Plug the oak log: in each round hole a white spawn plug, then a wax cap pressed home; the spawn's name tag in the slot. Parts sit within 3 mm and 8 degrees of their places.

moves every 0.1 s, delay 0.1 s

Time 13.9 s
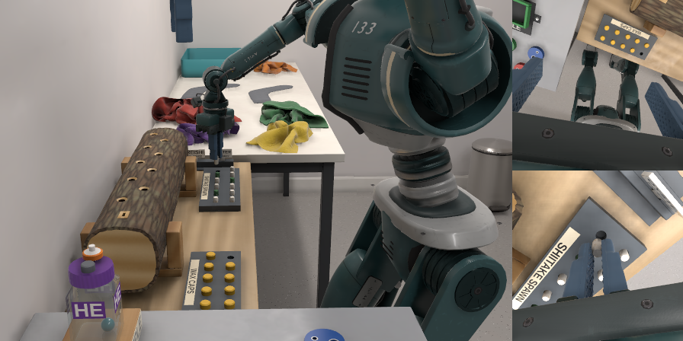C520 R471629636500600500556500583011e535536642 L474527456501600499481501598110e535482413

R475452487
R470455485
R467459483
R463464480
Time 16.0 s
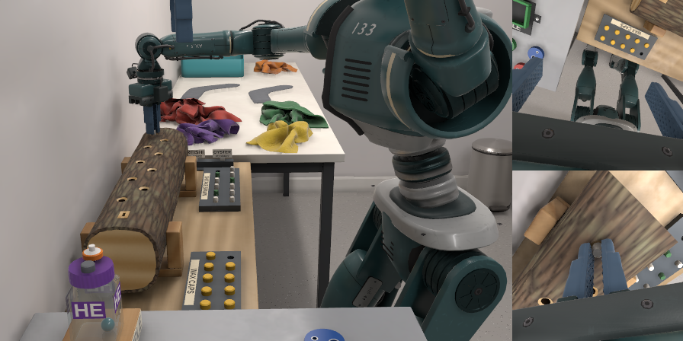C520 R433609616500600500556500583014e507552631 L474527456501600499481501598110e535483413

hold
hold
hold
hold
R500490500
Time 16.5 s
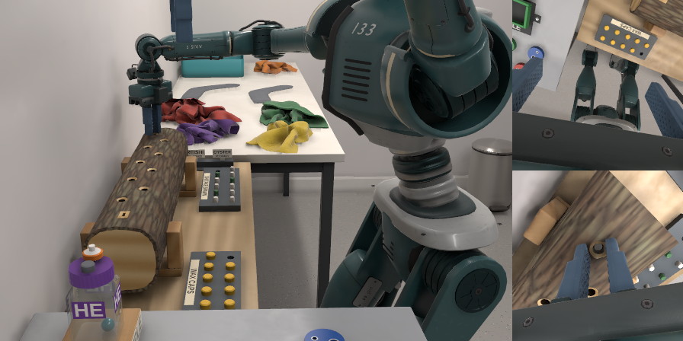C520 R433609616500600500556500583019e506552631 L474527456501600499481501598110e535483413

R503482502500500500504
R519483508
R535491515
R545500519
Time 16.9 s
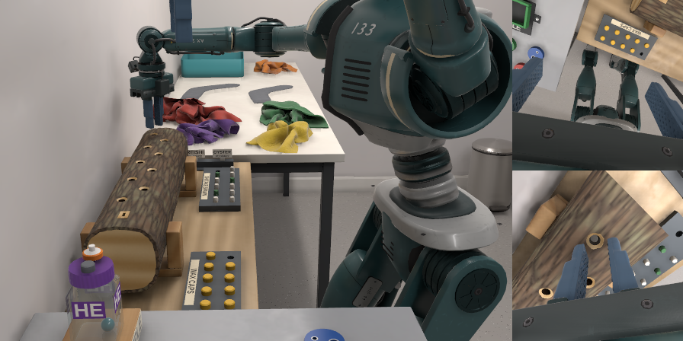C520 R436604617500600500556500583023e509550633 L474527456501600499481501598110e535483413

R546507518
R544514517
R542518517
R540523517
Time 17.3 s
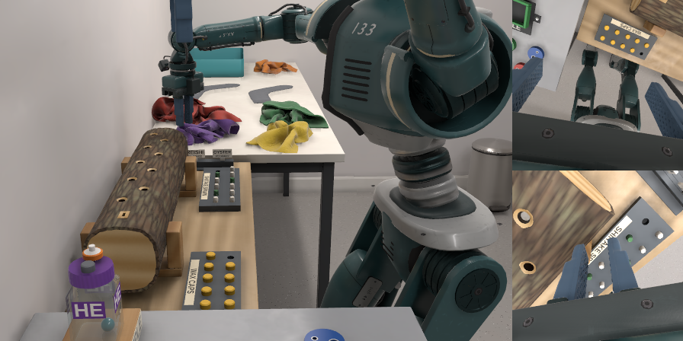C520 R455606625500600500556500583023e527541641 L474527456501600499481501598110e535483413

R538527516e528482503
R536530515e525488502
R534533514e519491501
R530537513e510492500
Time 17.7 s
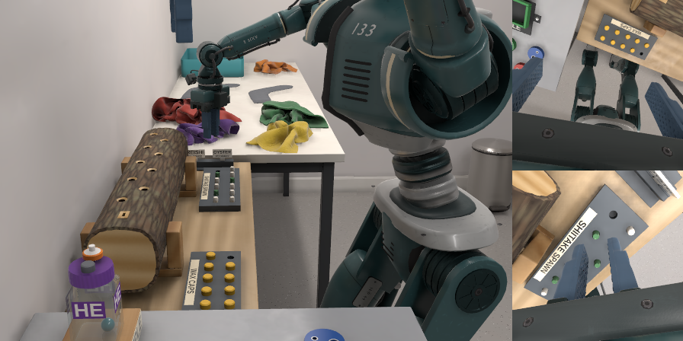C520 R471617632500600500556500583023e540533643 L474527456501600499481501598110e535483413

R526538511
R518531508
R509522504
R503512501
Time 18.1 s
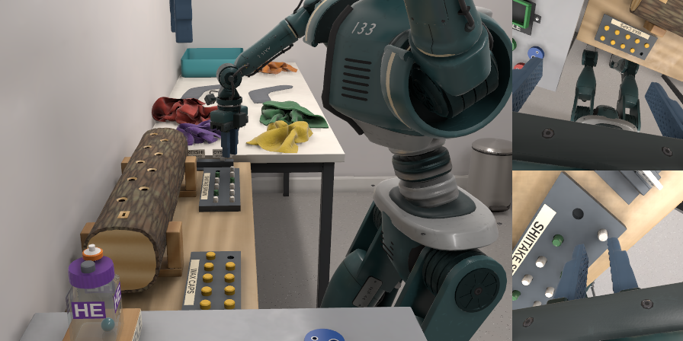C520 R482631637500600500556500583023e542531643 L474527456501600499481501598110e535483413

R501504500
hold
hold
R500509500
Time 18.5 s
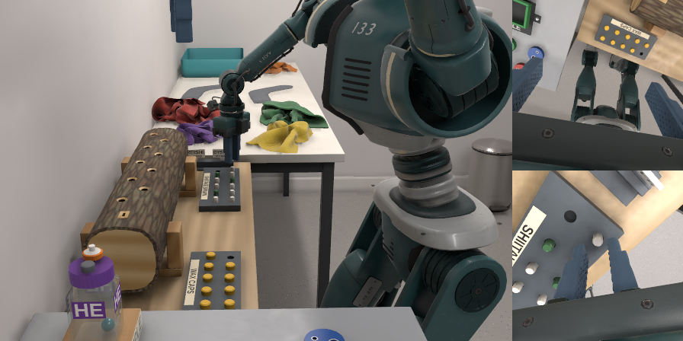C520 R483634637500600500556500583023e541532643 L474527456501600499481501598110e535483413

R500517500
R500516500
R500509500500500500485
R500505500
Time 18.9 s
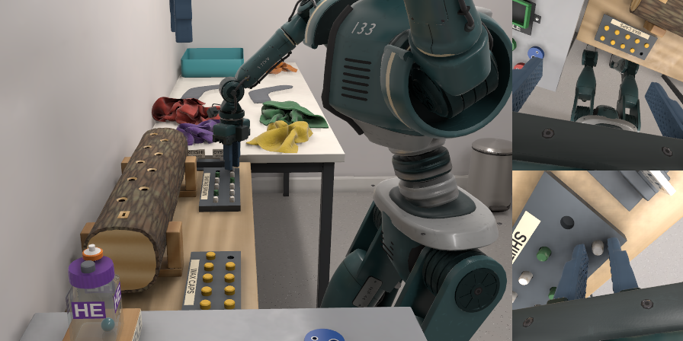C520 R483640637500600500556500583023e538534643 L474527456501600499481501598110e535483413

hold
R500501500
R500501500500500500494
R500501500500500500495
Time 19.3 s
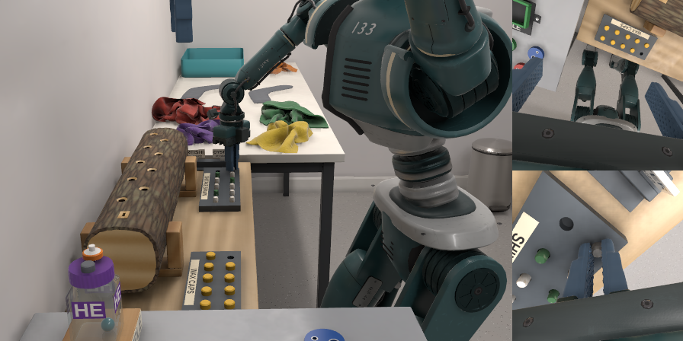C520 R483641637500600500556500583011e538535643 L474527456501600499481501598110e535483413

R500499500500500500495
R500490500
R499478499
R492464493
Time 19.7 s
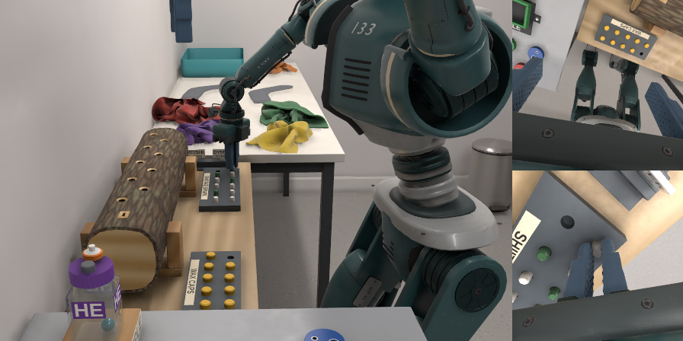C520 R483638637500600500556500583011e539534643 L474527456501600499481501598110e535483413

R482455485
R474455478
R469459474
R465463471
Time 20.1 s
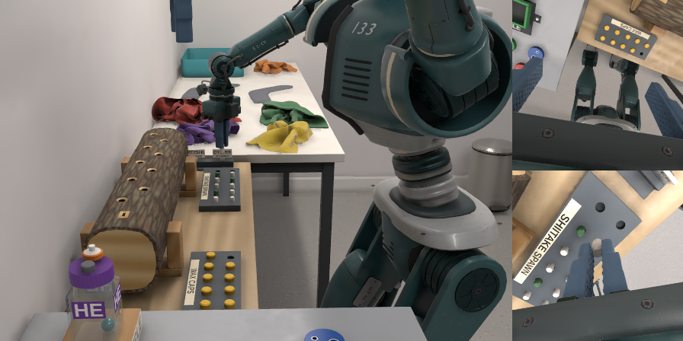C520 R475620630500600500556500583011e541531643 L474527456501600499481501598110e535483413

R463467469
R461471468
R460474467
R459478466
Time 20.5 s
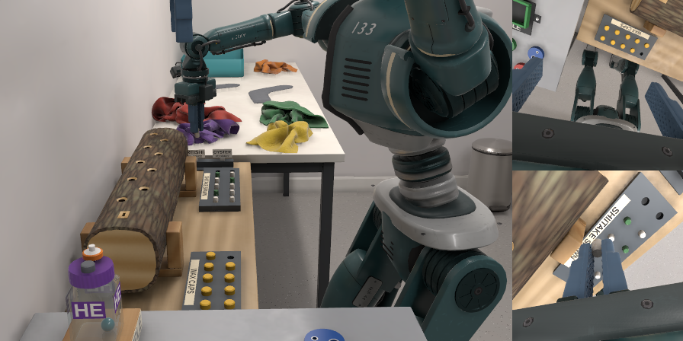C520 R459607617500600500556500583011e531539642 L474527456501600499481501598110e535483413

R459482466
R467489472
R478494481e475507488
R489498491
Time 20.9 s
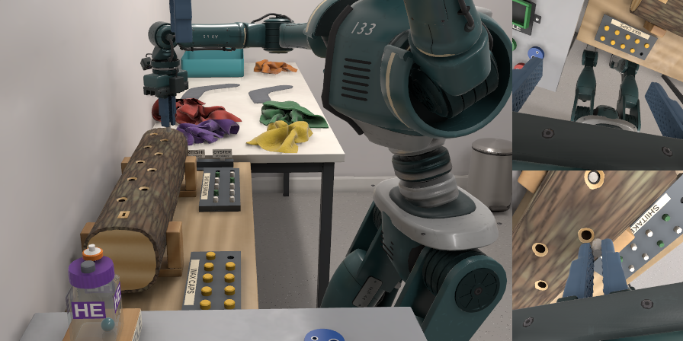C520 R444600604501600500556500583011e513548635 L474527456501600499481501598110e535483413

hold
hold
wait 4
R500500501
hold
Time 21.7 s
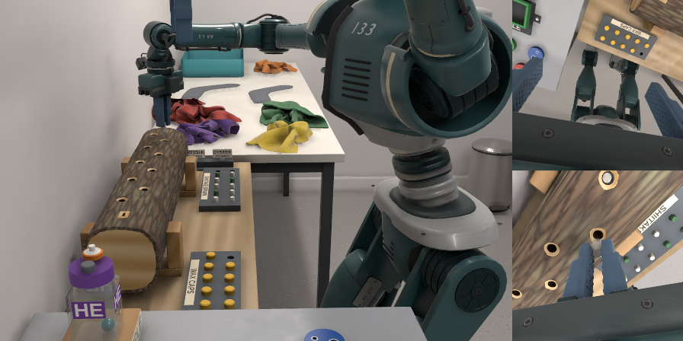C520 R442600603500600500556500583011e510549634 L474527456501600499481501598110e535483413

hold
hold
R501509500
R501517500
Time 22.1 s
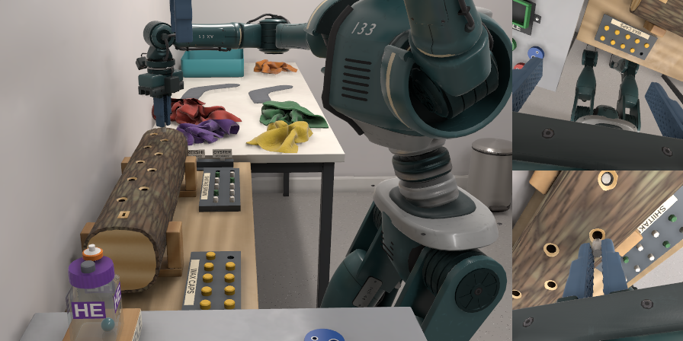C520 R442600603500600500556500583011e510549634 L474527456501600499481501598110e535483413

R500520500
R500517499
R500512499
R500507500500500501510
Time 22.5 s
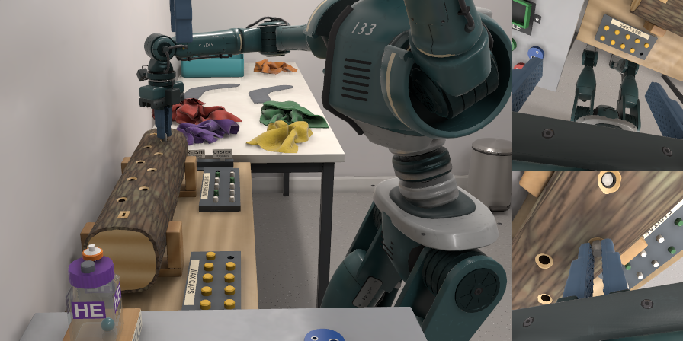C520 R442608603500600500556500583011e510550634 L474527456501600499481501598110e535483413

R500503500500500500508
hold
hold
hold
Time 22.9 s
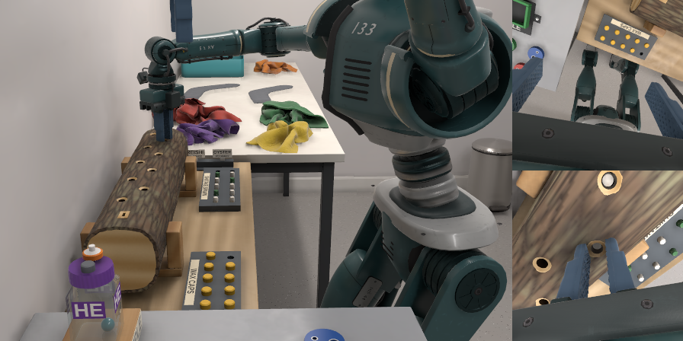C520 R442609603500600500556500583019e511550634 L474527456501600499481501598110e535483413

hold
R500491500
R503483502500500500505
R518487510
R535498520
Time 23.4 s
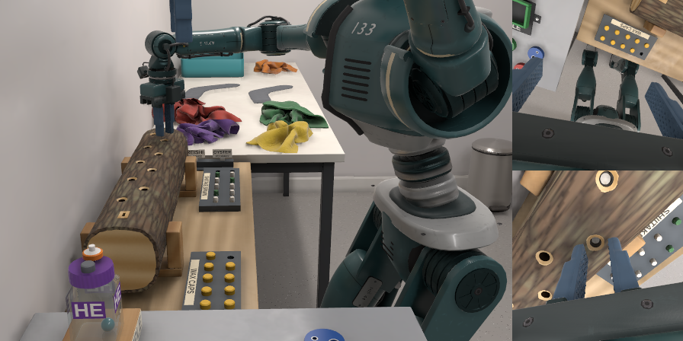C520 R443605603500600500556500583024e511550634 L474527456501600499481501598110e535483413

R544509525
R544516524
R542522523
R539525522
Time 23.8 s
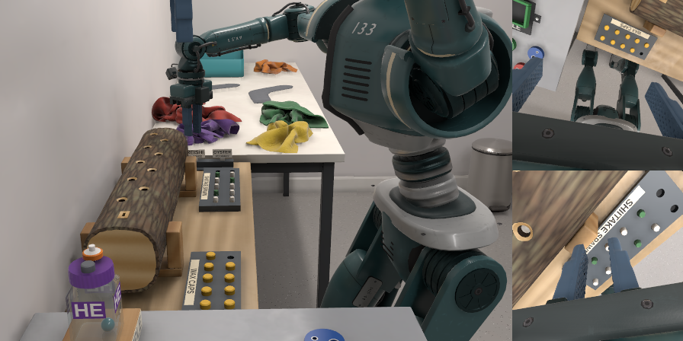C520 R461609613500600500556500583024e527541641 L474527456501600499481501598110e535483413

R537529521
R535533520
R531538518
R527539515e506497500
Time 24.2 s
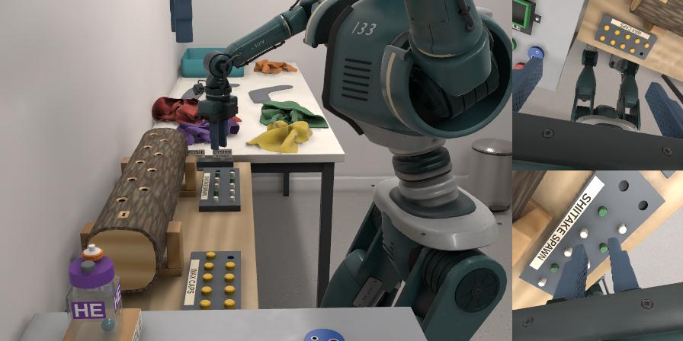C520 R477622622500600500556500583024e539532643 L474527456501600499481501598110e535483413

R518532510e503503501
R509523505e499504501
R503512502
R501505501500500500500
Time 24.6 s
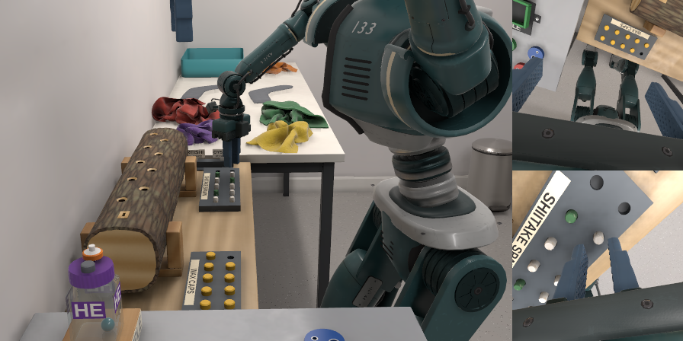C520 R483634626500600500556500583024e540532643 L474527456501600499481501598110e535482413

hold
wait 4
R500499499
hold
hold
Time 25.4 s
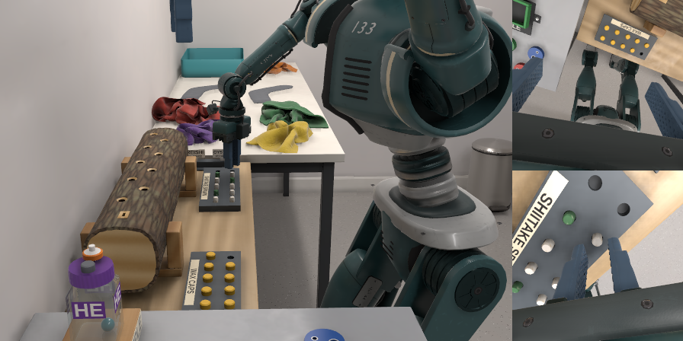C520 R483634626500600500556500583024e540533643 L474527456501600499481501598110e535482413

hold
R499509501
R499517501
R499517500
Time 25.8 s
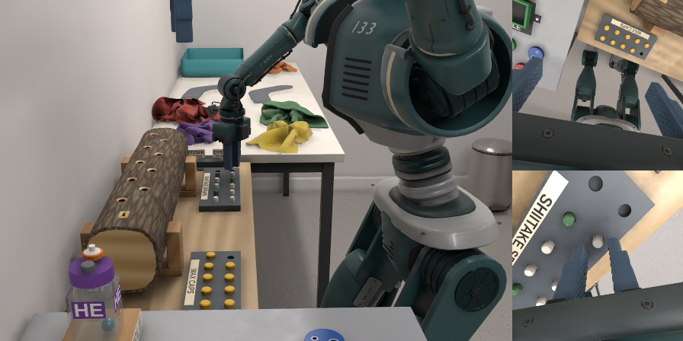C520 R483637626500600500556500583024e539533643 L474527456501600499481501598110e535482413

R500510500500500500484
R500504500
R500502500
hold
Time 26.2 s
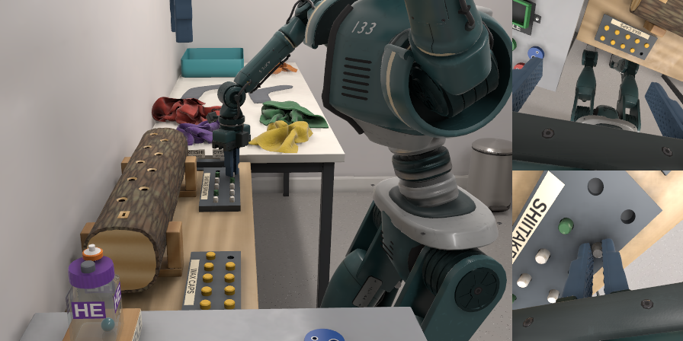C520 R483640626500600500556500583011e537535643 L474527456501600499481501598110e535482413

R500502500500500500495
R500502500500500500495
R500496500
R500486500
R495472496
R487460490
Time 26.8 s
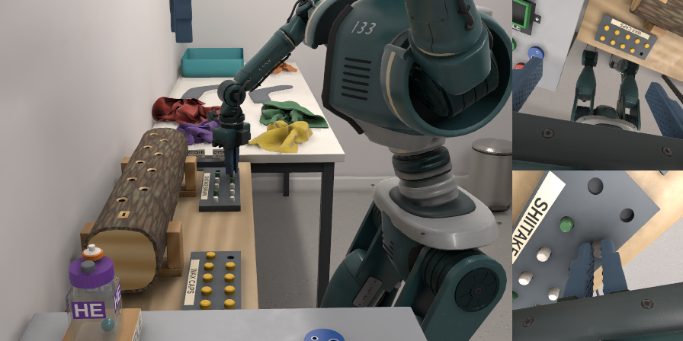C520 R483638626500600500556500583010e538534643 L474527456501600499481501598110e535482413

R478456484
R472458479
R468462475
R466466473
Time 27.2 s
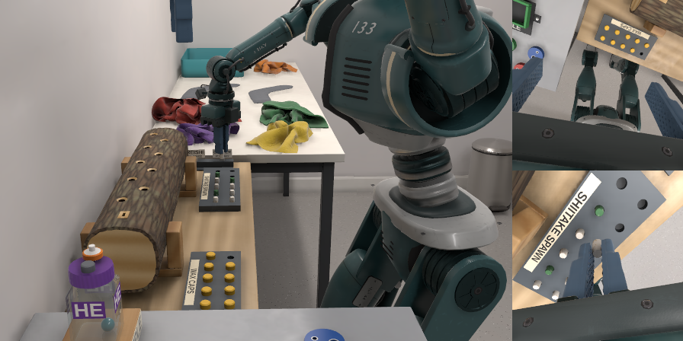C520 R475621620500600500556500583010e539533643 L474527456501600499481501598110e535482413

R463470473
R461473471
R460476470
R459480469
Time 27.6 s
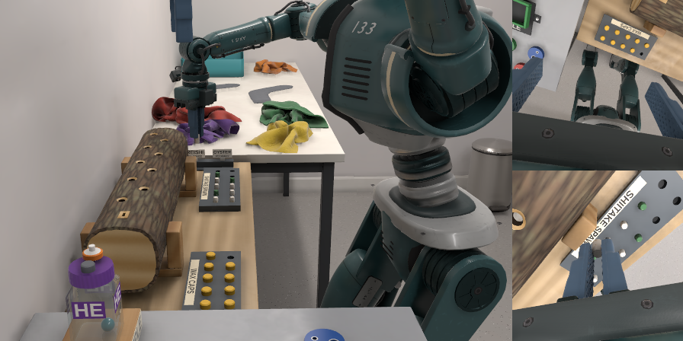C520 R460608608500600500556500583010e526541641 L474527456501600499481501598110e535482413

R458484468
R457488468
R463493472
R472497479
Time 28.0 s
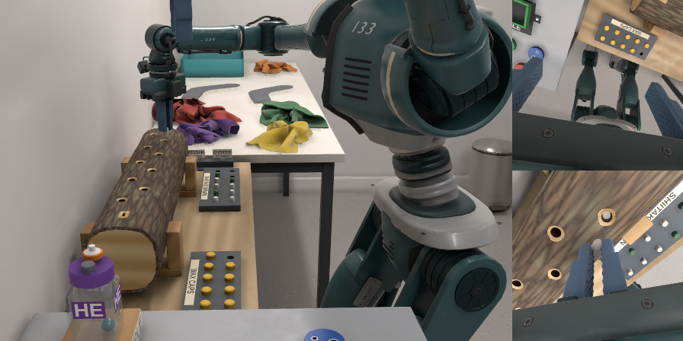C520 R442601595500600500556500583010e507551632 L474527456501600499481501598110e535482413

R484500488
R493501495
hold
hold
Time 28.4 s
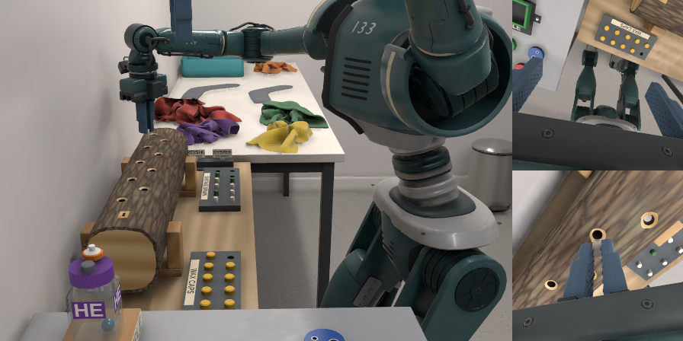C520 R434600589500600500556500583010e499553626 L474527456501600499481501598110e535482413

hold
hold
hold
R501500501
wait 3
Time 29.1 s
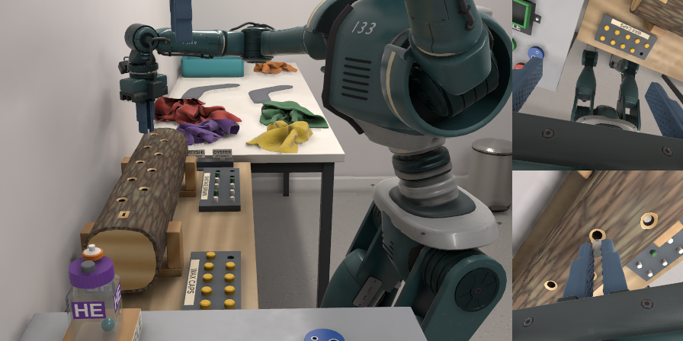C520 R434600589500600500556500583010e499553626 L474527456501600499481501598110e535482413

R500508500
R500516500
R500520500
R500518500
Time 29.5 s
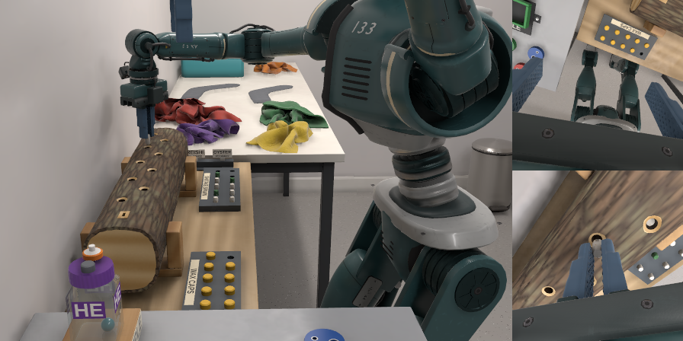C520 R434604589500600500556500583010e499554626 L474527456501600499481501598110e535482413

R500513500
R500507500500500500510
R500503500500500500508
hold
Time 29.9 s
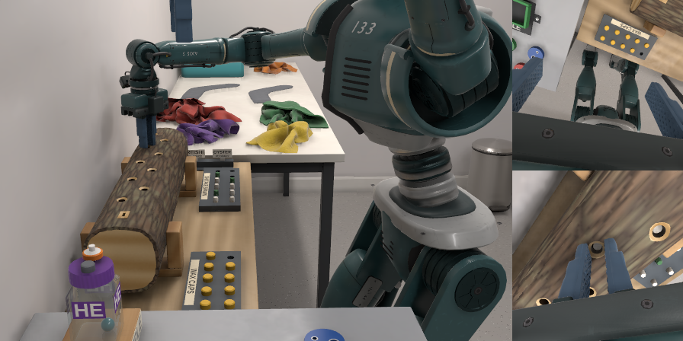C520 R434609589500600500556500583019e500556626 L474527456501600499481501598110e535482413

hold
hold
hold
R500491500
R503482502500500500505
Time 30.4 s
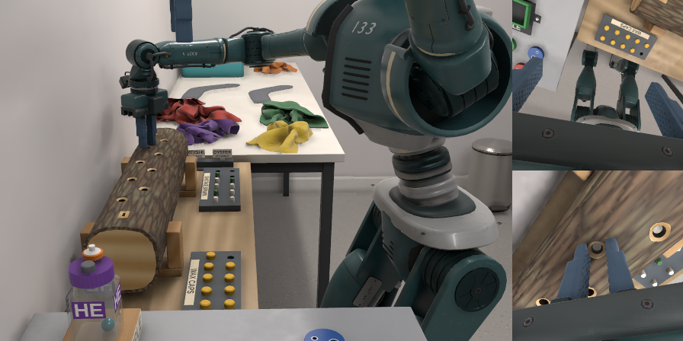C520 R434609589500600500556500583018e500556626 L474527456501600499481501598110e535482413

R519485513500498500500
R537495524500496500500
R546503530500495500500
R547506530500495500500
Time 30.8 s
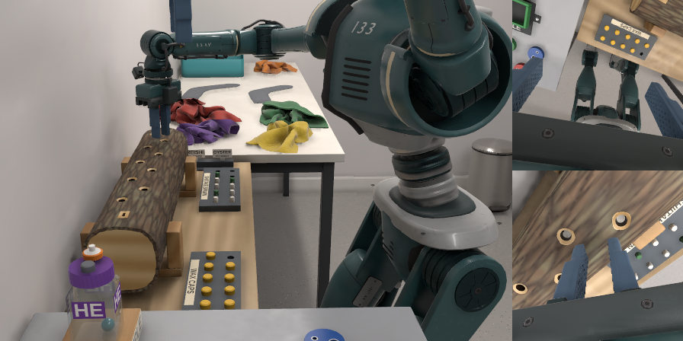C520 R444604596500600500553500585023e507552632 L474527456501600499481501598110e535482413

R545514528500495500500
R542522527500495499500
R538531524499495499500
R533538522500495500500
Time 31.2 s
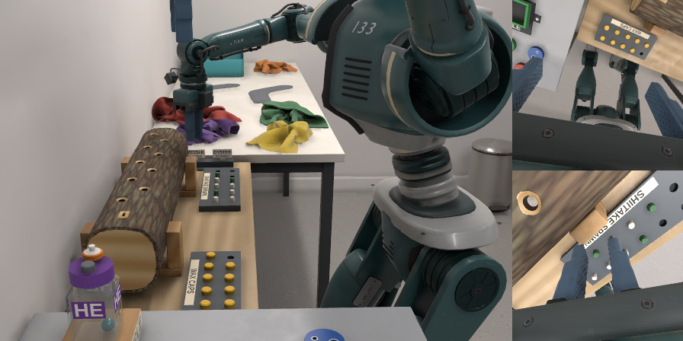C520 R463611608500600500547500588023e526542641 L474527456501600499481501598110e535482413

R526545517500495500500
R519547513500495500500
R511539508500496500500
R505527503500497500500
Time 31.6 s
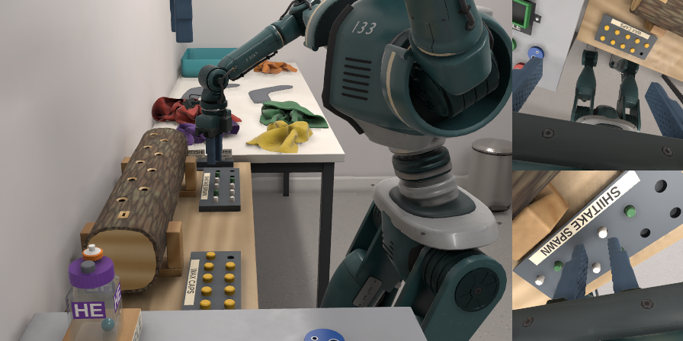C520 R473630614500600500540500592023e533537642 L474527456501600499481501598110e535482413

R501513501500498500500
R500504500
R500500500
hold
R500501500
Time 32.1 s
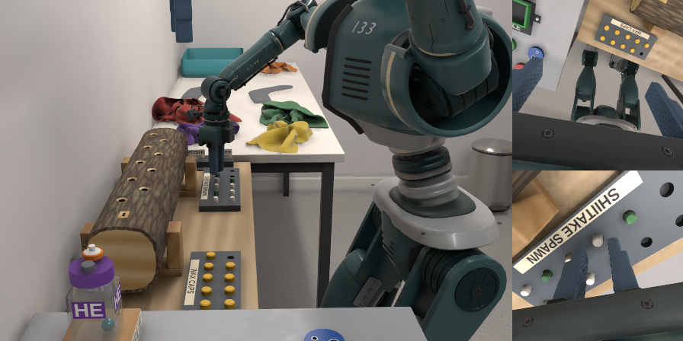C520 R474635615500600500538500593023e531539642 L474527456501600499481501598110e535482413

R500509500
R500517500
R500516500
R500509500500500500484
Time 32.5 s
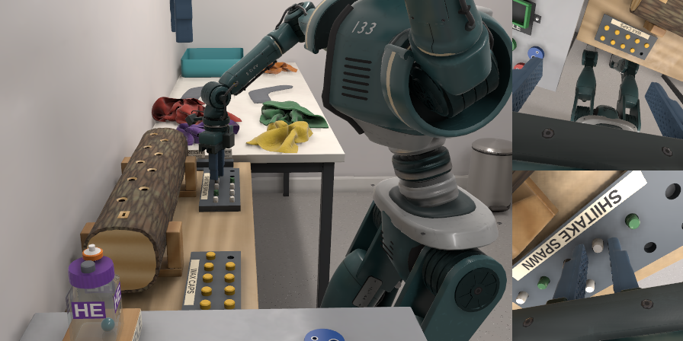C520 R474639615500600500538500593023e530541642 L474527456501600499481501598110e535482413

R500504499
R500502500
R500502500
R500502500500500500495
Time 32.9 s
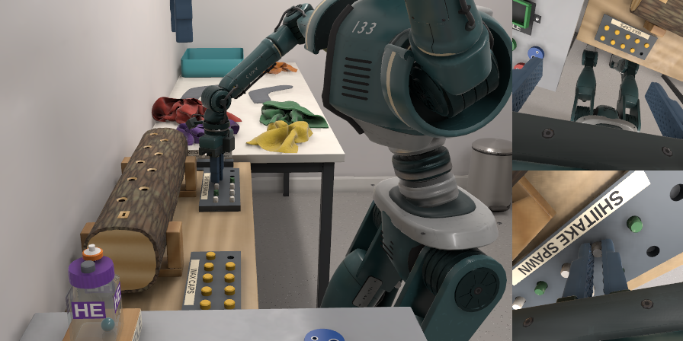C520 R474641615500600500538500593011e529542641 L474527456501600499481501598110e535482413

R500502500500500500495
R500500500
R500491500
R499479499
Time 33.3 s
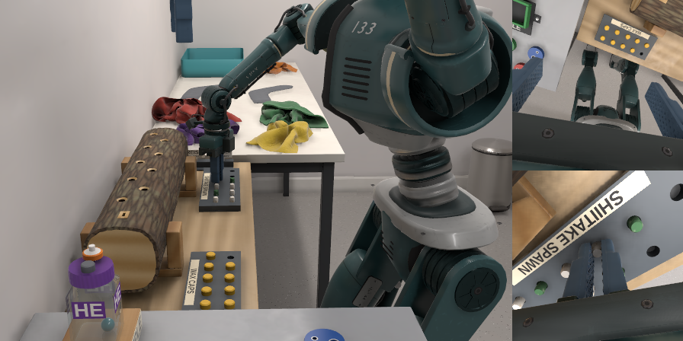C520 R474640615500600500538500593010e529542641 L474527456501600499481501598110e535482413

R496465495
R492458489e506495502
R487457483
R483459479
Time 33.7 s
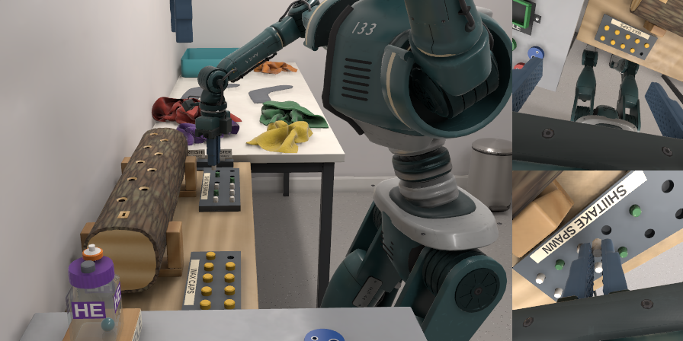C520 R471626611499600500538500593010e532538642 L474527456501600499481501598110e535483413

R481462475
R479465473
R477468471
R475471469
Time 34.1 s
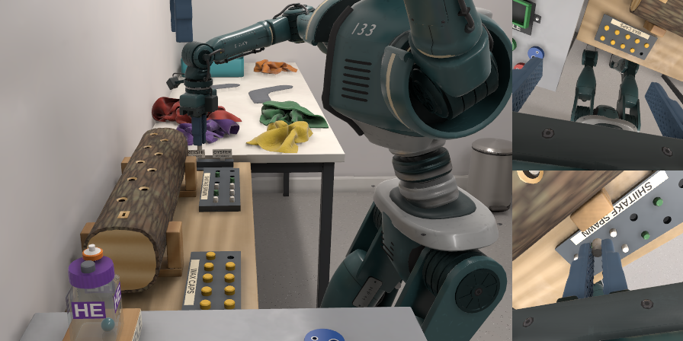C520 R463610601500600500538500593011e527542641 L474527456501600499481501598110e535483413

R474476466e462516485
R472481465
R471487463
R472493464
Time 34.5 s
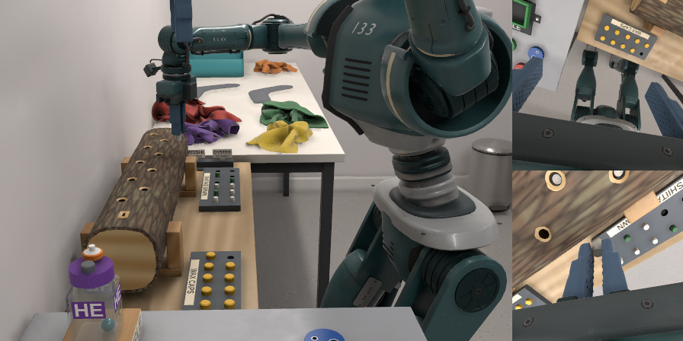C520 R452600587500600500538500593011e512549635 L474527456501600499481501598110e535483413

R477499471
R485503481
R493503491
hold
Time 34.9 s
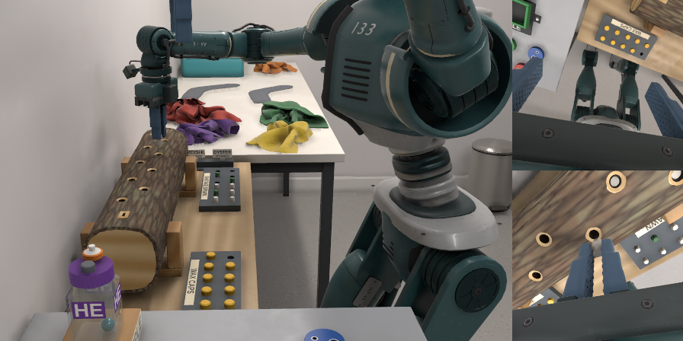C520 R443600576500600500538500593011e499554626 L474527456501600499481501598110e535483413

hold
hold
R499509500
R499517499
R500520499
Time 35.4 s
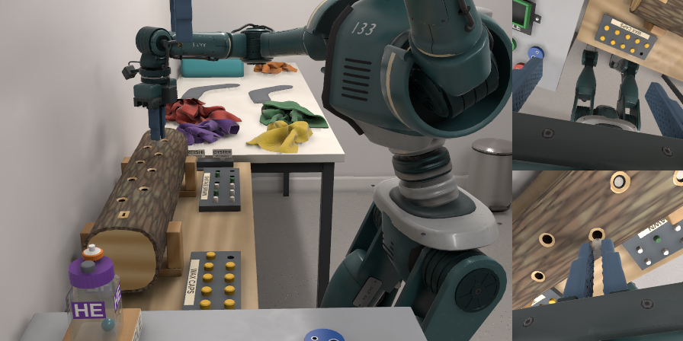C520 R443601575500600500538500593011e499554625 L474527456501600499481501598110e535483413

R500517500
R500512500
R500508500500500500510
R500503500500500500508
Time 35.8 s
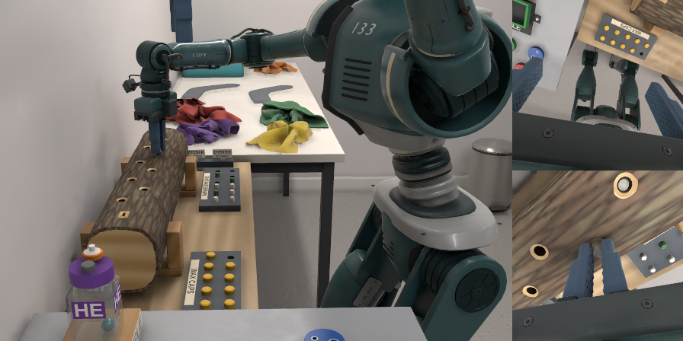C520 R443608575500600500538500593011e499556625 L474527456501600499481501598110e535483413

hold
hold
hold
hold
